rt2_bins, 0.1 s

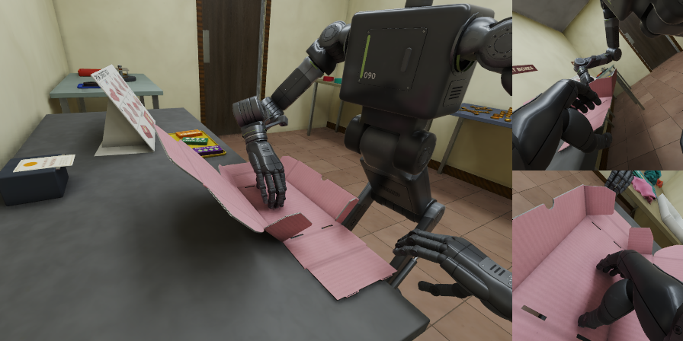R 391 -51 796, 1 1 -100, 7 100 1, 87, tips 16 -5 124, 21 97 126, 4 99 124, -12 99 121, -28 99 105. L 323 300 808, -1 -69 -73, 6 72 -69, 52, tips 15 -14 124, 21 -81 125, 4 -81 125, -12 -80 122, -27 -83 109. Base. Camera 764 412 1143, -52 -74 -43, -83 56 5

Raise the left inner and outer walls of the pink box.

0 128 128 128 128 128 128 27 128 128 128 128 128 128 128 128 128 128 128 128 128 128 128 126 133 125 121 129 143 117 128 128 128 128 128 128 128 128 128 128 128 128 128 128 128 128 128 128
